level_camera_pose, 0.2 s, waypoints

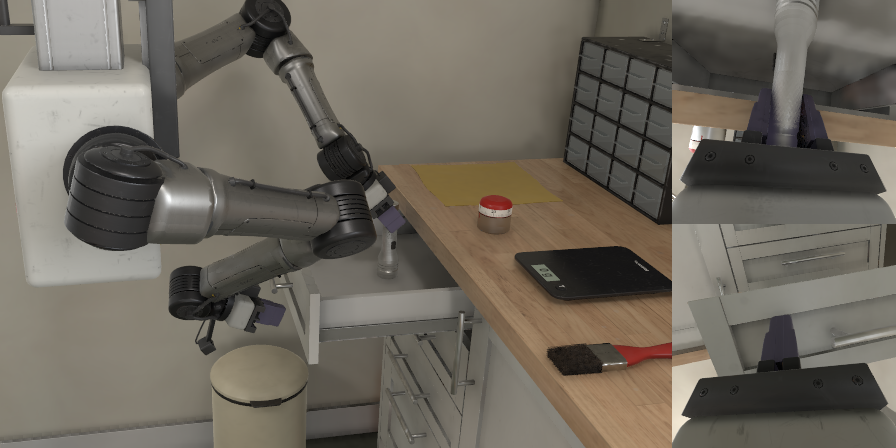R -89 719 1285, 82 43 37, -41 0 91, 0. L 134 609 1496, 63 77 13, -21 0 98, 28. Base. Camera 1494, 1 38 92, 100 -3 0
R478680571582543537459500591000 L533652624563577513479500598028 B500500500

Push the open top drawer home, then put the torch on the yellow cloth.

L533650624563577513479500598000
